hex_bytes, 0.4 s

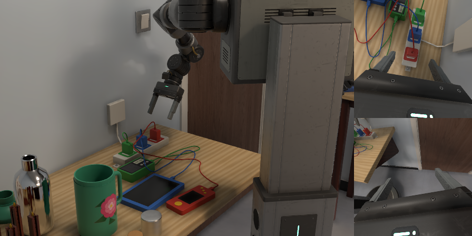R 573 663 1937, -78 58 25, 30 0 95, 110. L -67 683 1796, -35 81 -47, -80 0 60, 89. Base. Camera 811, 0 36 93, 100 0 0

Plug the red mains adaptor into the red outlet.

8A87F9784800800800000953800561808812808000800800800
